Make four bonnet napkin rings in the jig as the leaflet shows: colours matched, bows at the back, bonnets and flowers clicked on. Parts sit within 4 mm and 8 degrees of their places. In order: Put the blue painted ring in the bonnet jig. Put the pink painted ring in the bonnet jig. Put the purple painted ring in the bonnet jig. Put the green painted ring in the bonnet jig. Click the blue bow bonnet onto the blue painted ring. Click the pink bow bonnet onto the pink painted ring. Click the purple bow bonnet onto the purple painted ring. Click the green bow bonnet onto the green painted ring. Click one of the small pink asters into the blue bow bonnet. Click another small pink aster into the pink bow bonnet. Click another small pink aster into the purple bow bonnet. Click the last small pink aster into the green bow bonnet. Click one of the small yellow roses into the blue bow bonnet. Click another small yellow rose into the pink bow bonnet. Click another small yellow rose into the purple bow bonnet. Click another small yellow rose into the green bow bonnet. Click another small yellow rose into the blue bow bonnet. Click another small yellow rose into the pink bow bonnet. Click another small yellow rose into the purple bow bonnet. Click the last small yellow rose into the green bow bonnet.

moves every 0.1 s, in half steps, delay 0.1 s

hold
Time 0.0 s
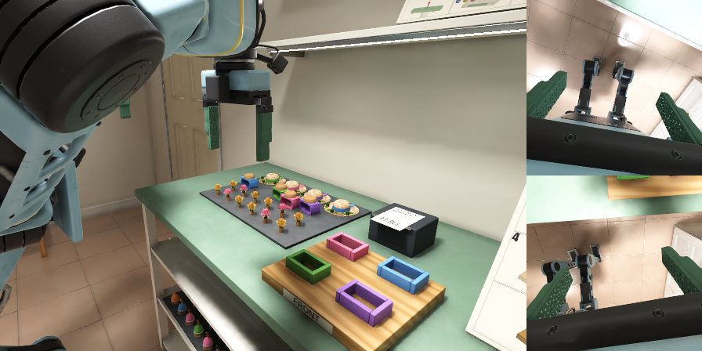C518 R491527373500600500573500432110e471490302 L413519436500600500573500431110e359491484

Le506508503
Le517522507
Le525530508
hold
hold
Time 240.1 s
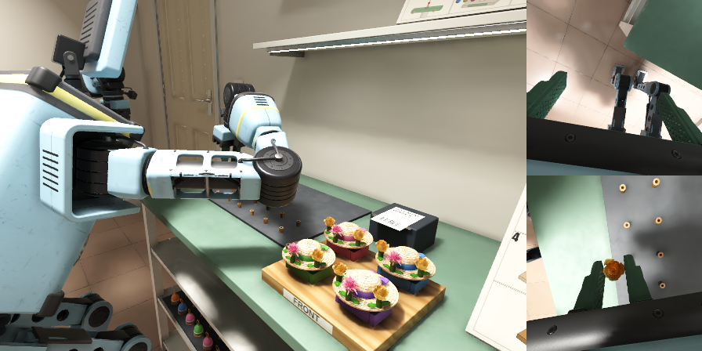C518 R478562471482596520574499567025e509545395 L375549520500600500579500439110e309520551

R543500403
R543500403
R545500404
R545498404
R543498403
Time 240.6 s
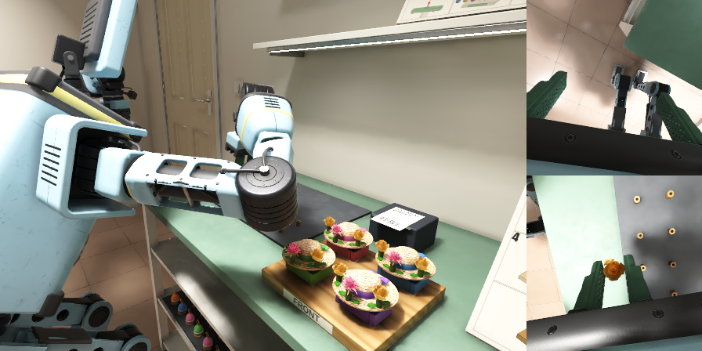C518 R490562445482596520574500568025e504542364 L375549520500600500579500439110e309520551

R543498405
R545500404
R545500404
R545498404
R543500403498500498500e438472444
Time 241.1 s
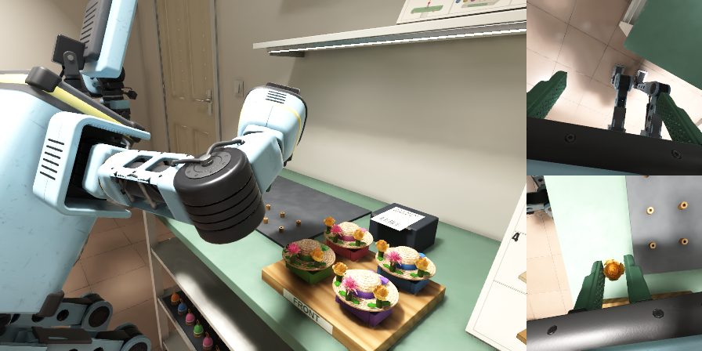C518 R502562419481596520574500568025e488532338 L375549520500600500579500439110e309520551

R543502403e446484455
R543506407
R540514413
R528520436
R516522462
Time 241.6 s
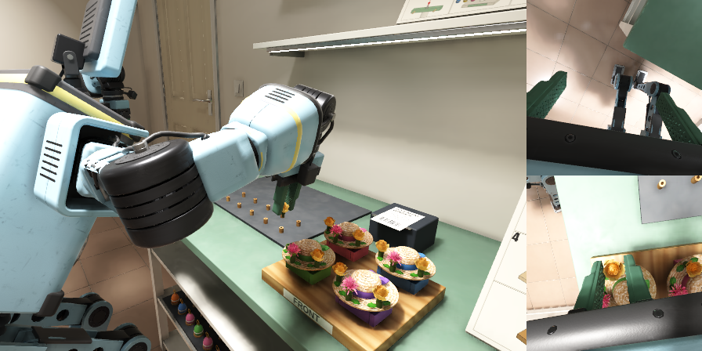C518 R514563394482596520573500568025e474526327 L375549520500600500579500439110e309520551

R507516483
R503506496
hold
hold
hold
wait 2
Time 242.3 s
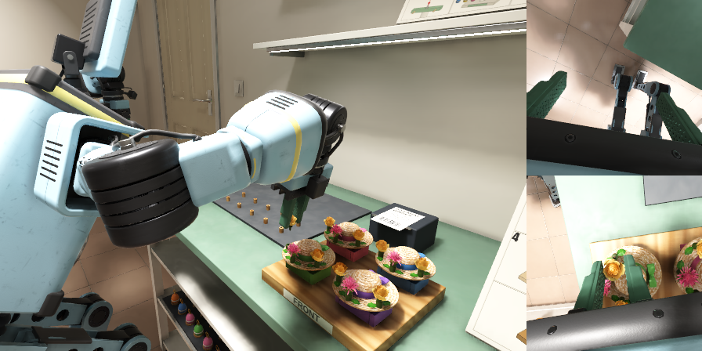C518 R516566389482596519574500568025e471526325 L375549520500600500579500439110e309520551

R500500502
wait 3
R498516500498498500500
R496530499498496500500
R496532499498496500500
R498526500
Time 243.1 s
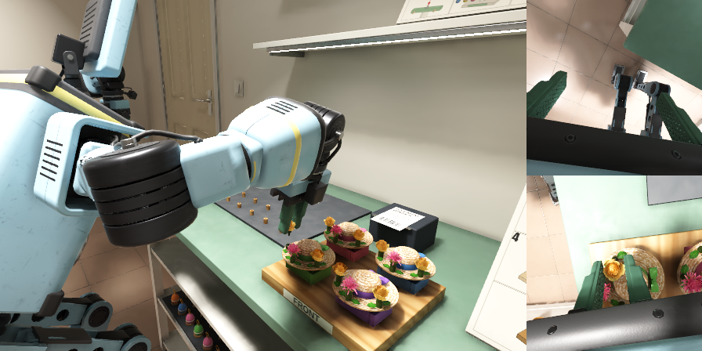C518 R515570389481597518572501569025e471525325 L375549520500600500579500439110e309520551

R498522500
R500520500
R500516498
R500514500
hold
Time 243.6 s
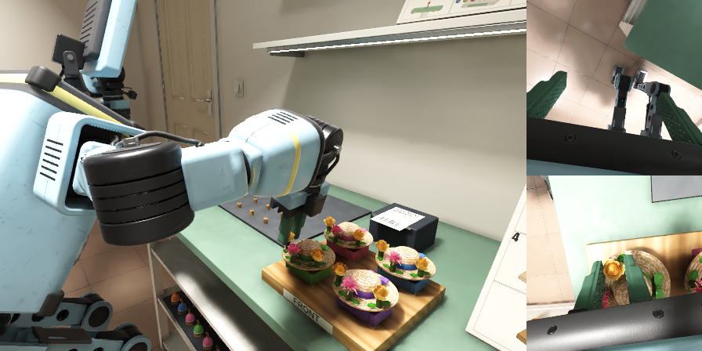C518 R515576389482597517572501569025e471525325 L375549520500600500579500439110e309520551

R500502500
hold
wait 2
R500508498
R502516498
R505522497
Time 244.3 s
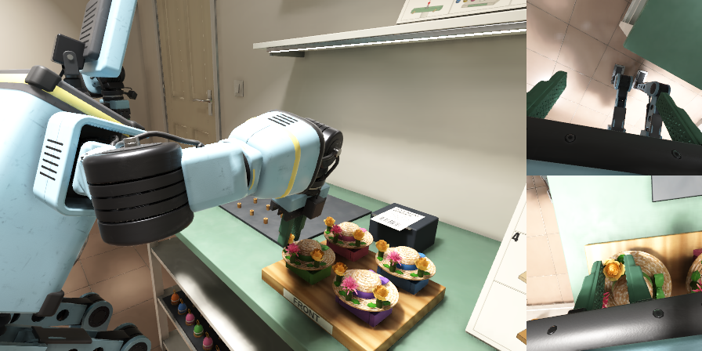C518 R515577389481597518572501570025e471525325 L375549520500600500579500439110e309520551

R507526497
R507526497
hold
R505516497
R505506497
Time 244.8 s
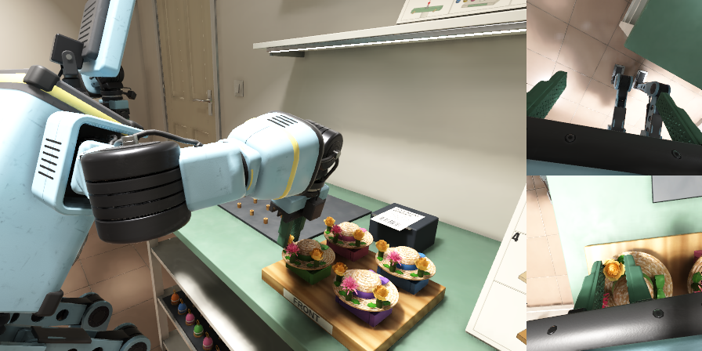C518 R515577390481596518572501569025e471525325 L374549520500600500579500439110e309520551

R502498498
R500490500e500508498
R500490500e500506498
hold
hold
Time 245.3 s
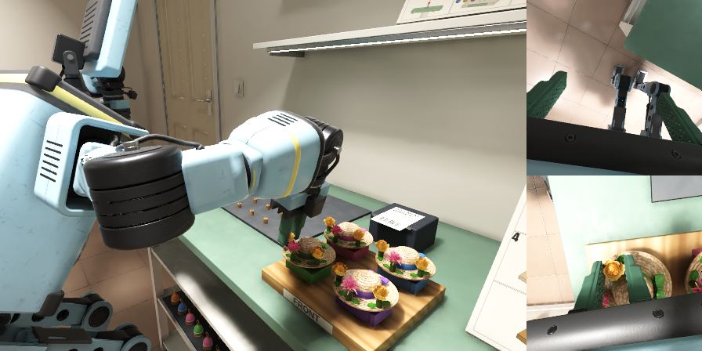C518 R515576389482597518572501569025e471526325 L375549520500600500579500439110e309520551

R500500500
hold
R500504500
R500510500
hold
R500502500500500500513
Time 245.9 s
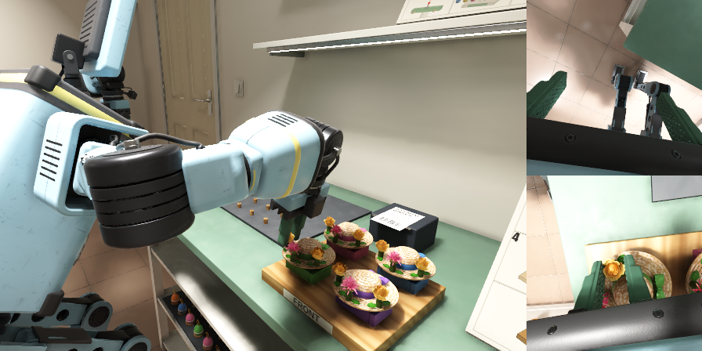C518 R515577389482597518572501569025e471526325 L375549520500600500579500439110e309520551

hold
hold
hold
hold
hold
R500480500
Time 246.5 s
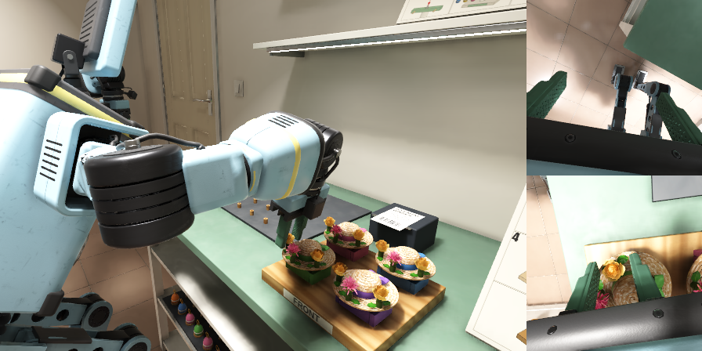C518 R515577389482597518572501569038e471526325 L375549520500600500579500439110e309520551

R498456498
R495432495
R490416488
R480412475
R470416461500500500516e464470486
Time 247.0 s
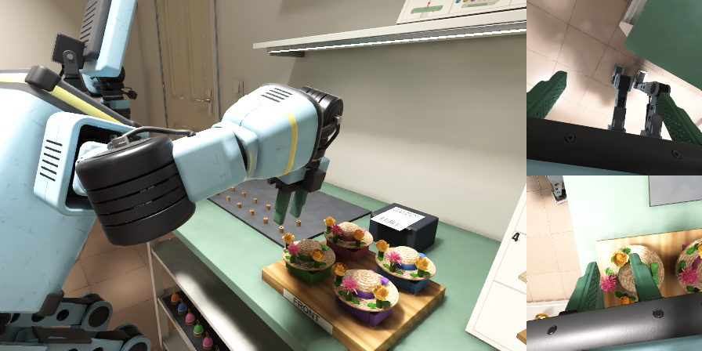C518 R514561387482597517572501569038e470525325 L375549520500600500579500439110e309520551

R461430450e438442482
R458444447e422430484
R464458456e437452488
R474472470e461480492
R488488484
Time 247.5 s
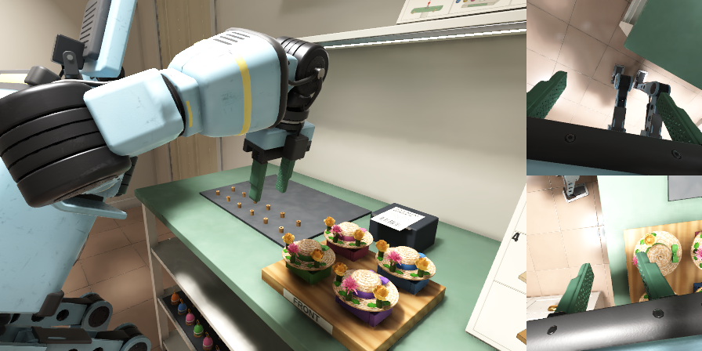C518 R504545375482597518572501569054e455512321 L375549520500600500579500439110e309520551

hold
hold
hold
hold
hold
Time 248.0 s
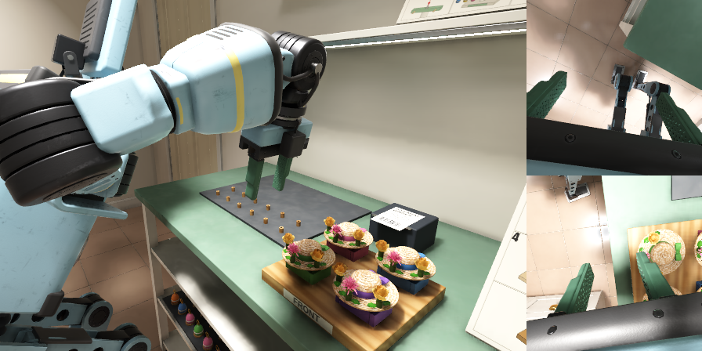C518 R503544374482597517572501570054e453512320 L375549520500600500579500439110e309520551

hold
hold
hold
hold
hold
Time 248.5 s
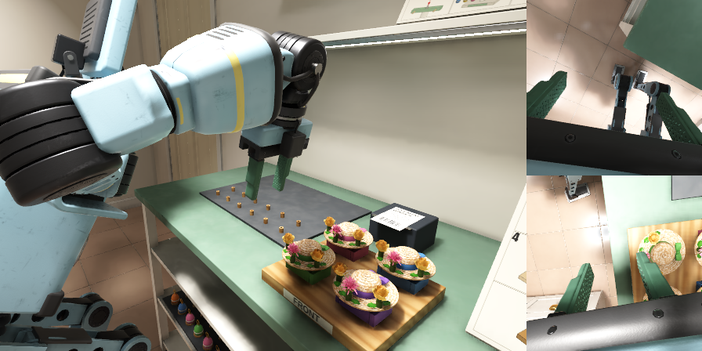C518 R503544374482597517572501569054e453512320 L375549520500600500579500439110e309520551

done
